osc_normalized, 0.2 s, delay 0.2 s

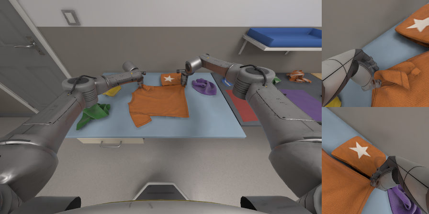R 854 -179 815, -6 -1 -100, 100 0 -6, 0, tips 18 46 134, 26 56 136, 5 54 135, -11 51 131. L 882 166 786, -3 -7 -100, -100 0 3, 30, tips 15 -28 134, 25 -74 136, 6 -74 135, -11 -74 132. Base. Head 0 48. Camera 137 0 1340, 67 0 -75, 0 -100 0

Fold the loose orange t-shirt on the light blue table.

[0.000, 0.000, 0.000, 0.000, 0.000, 0.000, 1.00, 0.000, 0.000, 0.000, 0.000, 0.000, 0.000, 0.000, 0.000, 0.000, 0.000, 0.000, 0.000, 0.025, 0.017, 0.101, 0.040, -0.021, -0.063, 0.43, 0.000, 0.000, 0.000, 0.000, 0.000, 0.000, 0.000, 0.000, 0.000, 0.000, 0.000, 0.000, 0.000, 0.000, 0.000, 0.000, 0.000]
